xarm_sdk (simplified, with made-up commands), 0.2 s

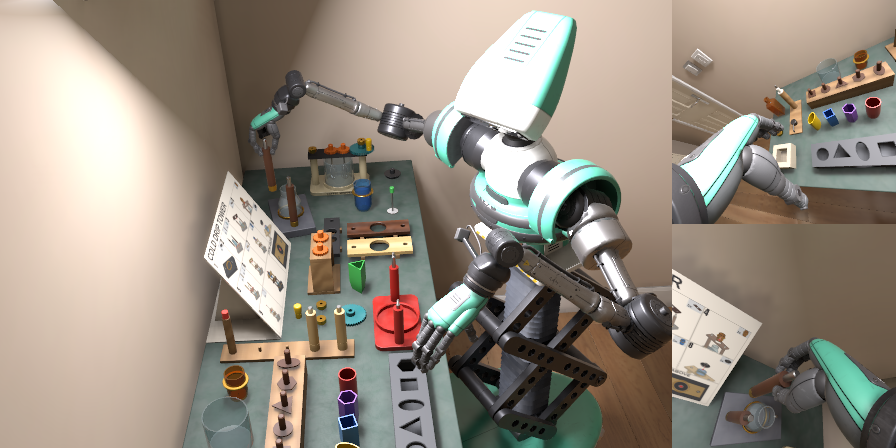R 479 -592 290, -1 0 -100, 84 -54 -1, 17, tips 15 31 124, 24 63 125, 6 64 125, -10 42 56, -22 42 51. L 471 371 309, 0 0 -100, -100 0 0, 96, tips 15 12 123, 21 -106 124, 4 -106 125, -12 -107 122, -28 -104 102. Base. Camera 991 1209 1226, -31 -78 -54, -91 41 -8
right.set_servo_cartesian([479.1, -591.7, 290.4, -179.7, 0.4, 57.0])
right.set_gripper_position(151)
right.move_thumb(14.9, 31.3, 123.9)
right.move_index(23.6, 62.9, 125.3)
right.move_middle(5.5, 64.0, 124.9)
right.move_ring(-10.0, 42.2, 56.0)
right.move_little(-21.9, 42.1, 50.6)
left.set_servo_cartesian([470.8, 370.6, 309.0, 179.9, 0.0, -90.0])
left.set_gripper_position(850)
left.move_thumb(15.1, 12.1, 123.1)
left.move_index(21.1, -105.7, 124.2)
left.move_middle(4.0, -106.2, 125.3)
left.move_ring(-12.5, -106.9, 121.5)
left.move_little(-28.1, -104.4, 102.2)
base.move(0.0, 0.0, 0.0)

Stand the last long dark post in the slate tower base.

right.set_servo_cartesian([460.8, -643.2, 286.9, -179.7, 0.3, 53.7])
right.set_gripper_position(23)
right.move_thumb(16.8, 46.6, 119.1)
right.move_index(22.2, 55.8, 123.0)
right.move_middle(5.4, 55.5, 121.3)
right.move_ring(-10.4, 41.7, 56.7)
right.move_little(-21.4, 41.7, 50.8)
left.set_servo_cartesian([470.9, 370.9, 308.8, 179.9, 0.0, -90.0])
base.move(0.0, -0.2, 0.0)
